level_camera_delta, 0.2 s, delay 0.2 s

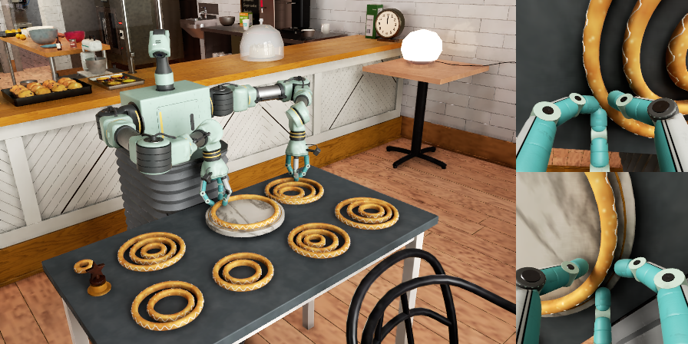R -155 721 1435, 8 99 -7, -77 10 62, 32, tips 0 -25 146, 20 12 146, -20 13 146. L 127 744 1665, -2 99 -10, -16 -11 -98, 7, tips 0 15 146, 7 -8 144, -5 -7 143. Base. Camera 759, -1 40 92, 100 3 0

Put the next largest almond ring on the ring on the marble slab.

R494469485500493500502t500500500i501500500m499500500 L500455499500500500493t500479488i489517489m507516492 B500500500
